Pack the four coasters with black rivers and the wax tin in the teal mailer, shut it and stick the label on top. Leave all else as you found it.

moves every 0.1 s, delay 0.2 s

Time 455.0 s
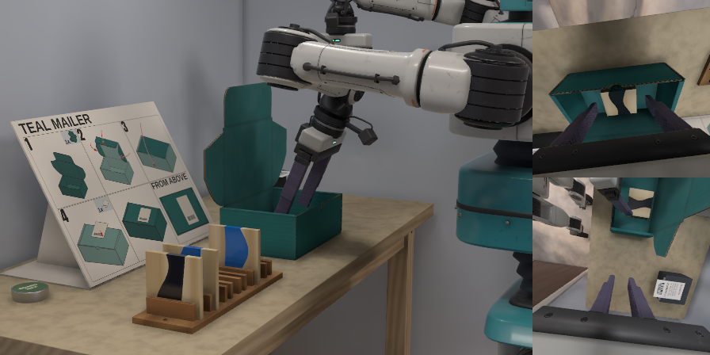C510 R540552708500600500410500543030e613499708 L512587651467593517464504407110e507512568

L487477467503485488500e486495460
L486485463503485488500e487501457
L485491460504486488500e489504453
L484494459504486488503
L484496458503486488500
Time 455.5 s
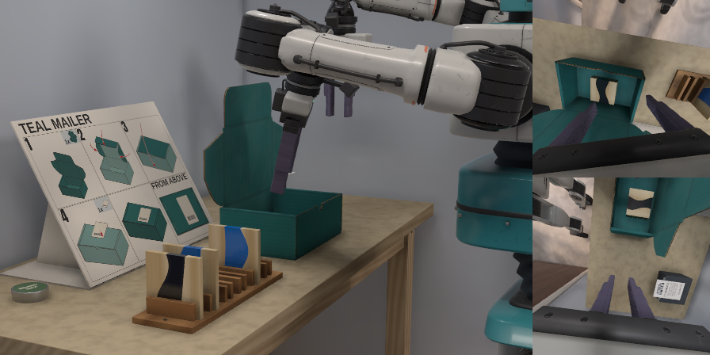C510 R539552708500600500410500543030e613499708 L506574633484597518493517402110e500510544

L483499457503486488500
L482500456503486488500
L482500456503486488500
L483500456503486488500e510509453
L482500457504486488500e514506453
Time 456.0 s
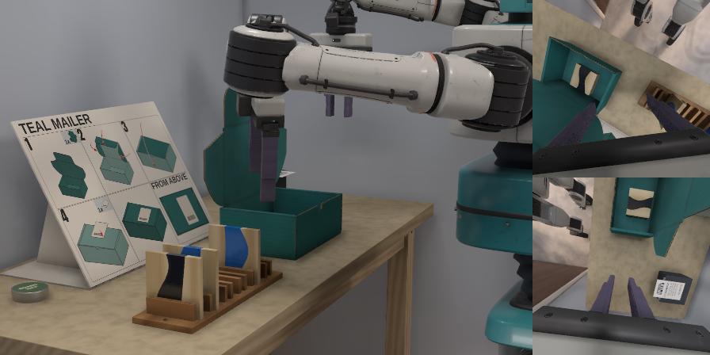C510 R539552708500600500410500543030e613499708 L497572609500597524524523406113e501516515

L482500457504486488500
L482499456503486488500
L482499457503486488500
L482500457504486488500
L481499457504487489500
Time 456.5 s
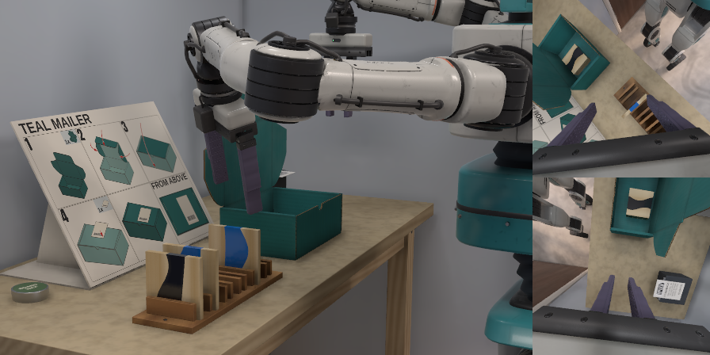C510 R539552708500600500410500543030e613499708 L488572584514593534553522418113e510521492

L481499457503487489500
L481500458503486488500
L481502458503486488500
L481503458504486488500
L482505459504486489500
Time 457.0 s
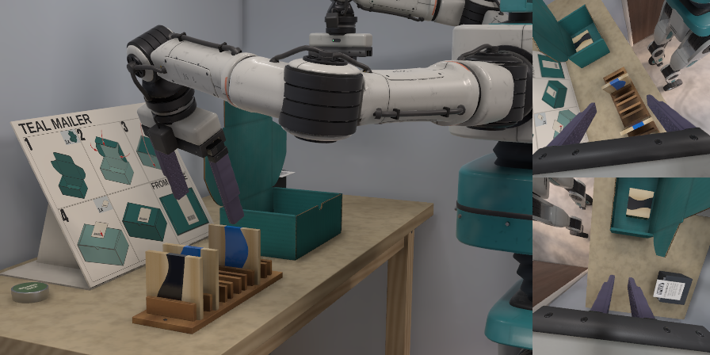C510 R539552708500600500410500543030e613499708 L477571561524585547577513437113e519524481

L483508464503488490500
L486510471502490492500
L492507484501494495500
L498502495
hold
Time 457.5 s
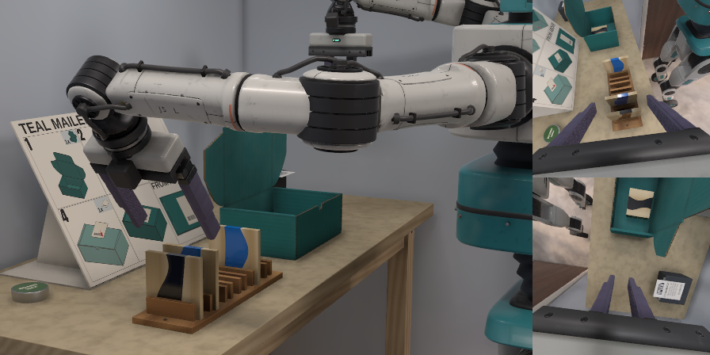C510 R539552708500600500410500543030e613499708 L469575541527577558590501457113e522525478

hold
L500508500499500500497
L500516500500500500495
L500519500
L500519499
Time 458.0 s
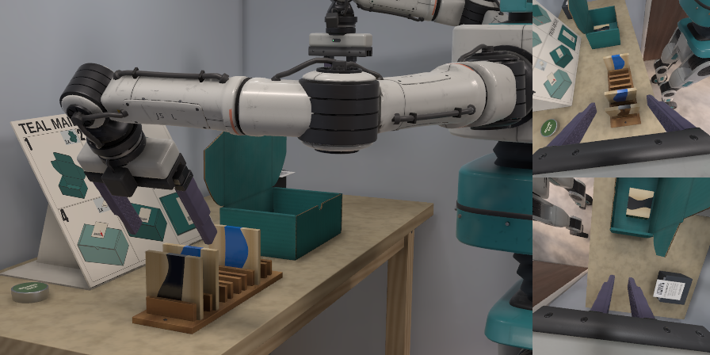C510 R539552708500600500410500543030e613499708 L469578541528577558590500457113e521526478

L501519499e500500499
L501518500
L500510500
hold
L500500500499500501497
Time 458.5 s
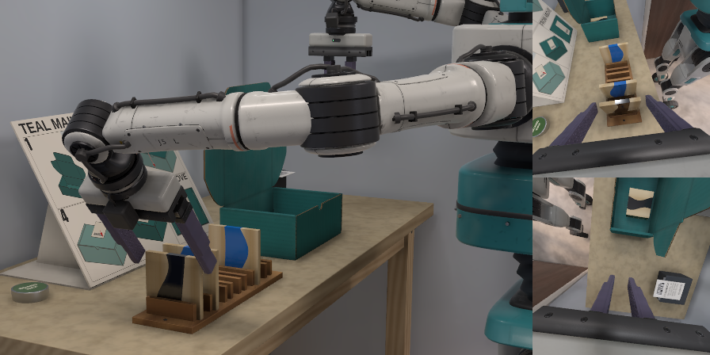C510 R539552708500600500410500543030e613499708 L469588541528576558590500457108e521527478

L500500500499500500474
L499499500500500500500
hold
L500500500
hold
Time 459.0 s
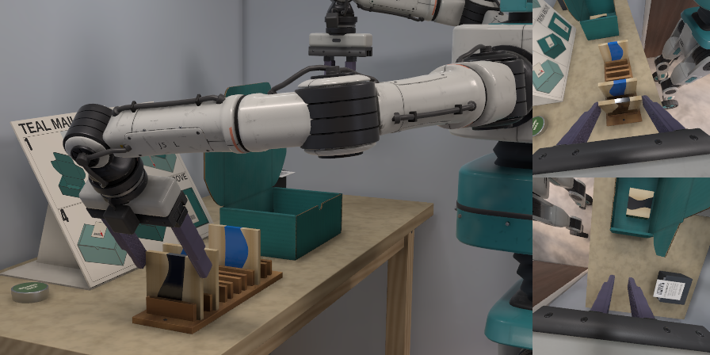C510 R539552708500600500410500543030e613499708 L469588541528577558590500457089e521527478

hold
L500485500500500500490
L500470500
L500460499499503503500
L501455500498507506500
L502456503497511508500
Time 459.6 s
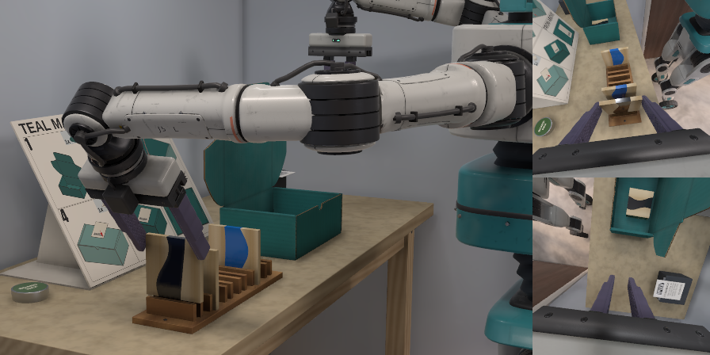C510 R539552708500600500410500543030e613499708 L469577540527578557590502456089e522525478

L504461508497513510500
L507472518496514511500
L511481528496514511500
L514489535497513511500e494491508
L516494538497513511500
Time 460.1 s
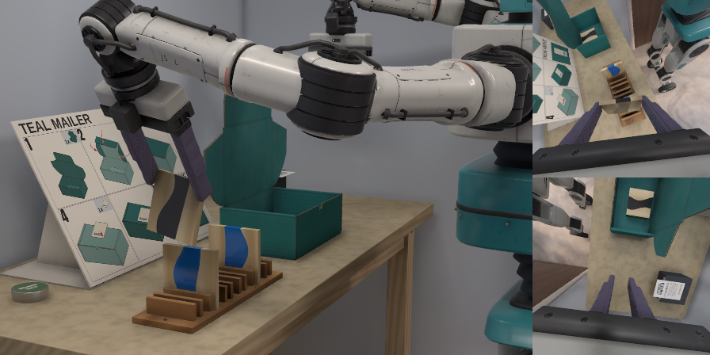C510 R539552708500600500410500543030e613499708 L472558548523587545575513435089e519521481

L518496541497514511500
L518499544497514511500
L518501545497513510500
L519500545497513510500
L519500545496513511500
